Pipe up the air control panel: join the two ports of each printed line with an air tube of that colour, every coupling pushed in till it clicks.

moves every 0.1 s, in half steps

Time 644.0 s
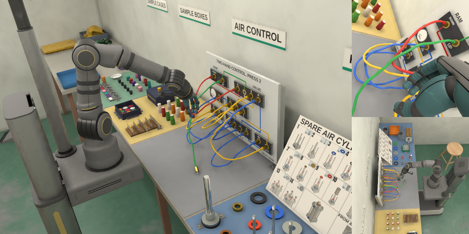C528 R496661560505600498548500588022t513522604i518557605m503557606e417576525

R500606441508572511500
R500610441506572507500e524510556
R499616439503574504500e536518574
R499618439500574502500e548528590
R499618437500572500500e559542604
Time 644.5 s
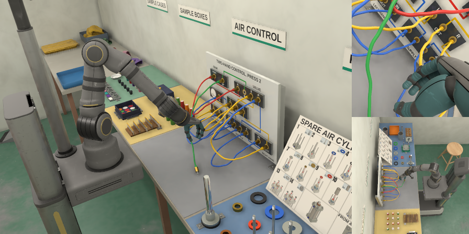C528 R496684549500600501585500553022t513522604i518557605m503557606e422578536

R500614441498570500500e563558615
R499598449498560498500
R502578459500550498500
R501548473500532498500
hold
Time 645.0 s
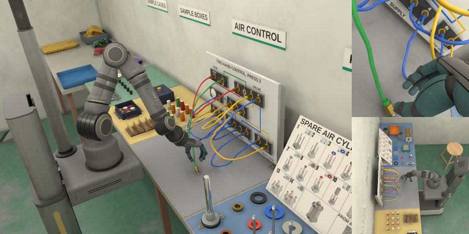C528 R495701540500600500598500519022t513522604i518557605m503557606e433590556

hold
R502500500
hold
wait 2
R503504495511498506500
R504508491525496513500
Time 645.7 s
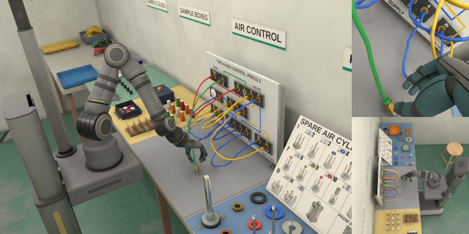C528 R495702539499600502598501519022t513522604i518557605m503557606e433591557

R505512485535496519500
R505512485539496520500
R503514485541496522500e565526462
R503516485541496522500
R500524490539496522500
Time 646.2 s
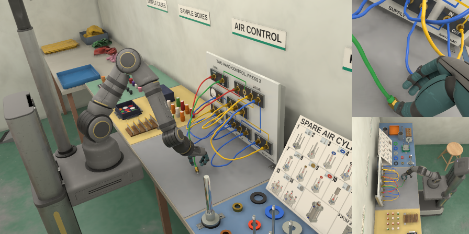C528 R496705538484594529597510523022t513522604i518557605m503557606e446594548

R495532497535498519500
R493538506523498513500
R492538510
R494528509
hold
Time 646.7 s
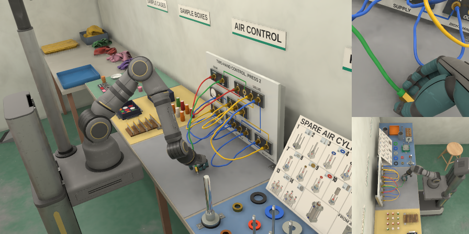C528 R494711539476588540596514526022t513522604i518557605m503557606e456602545

hold
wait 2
Rt500505500i500495500m500494500
hold
Ri500495500m500494500
Rt500505500i500495500m500495500
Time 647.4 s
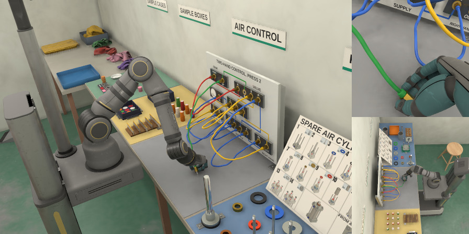C528 R494711539477589540596514526013t513526605i518552605m503552606e456602545

Rt500505499i500497499m500498499
Rt501511496i500493497m501496497
Rt502518493i499490496m501494497
Rt501514495i499491497m500495498
Rt501511497i499493498
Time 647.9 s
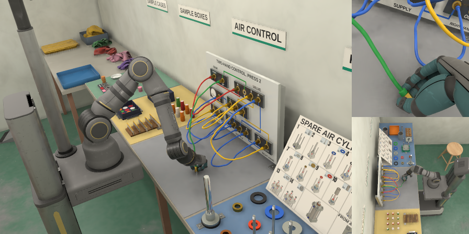C528 R494711539477589540596514526008t513530604i518550605m504550605e456602545

Ri500492497
hold
Rt501511496
hold
hold
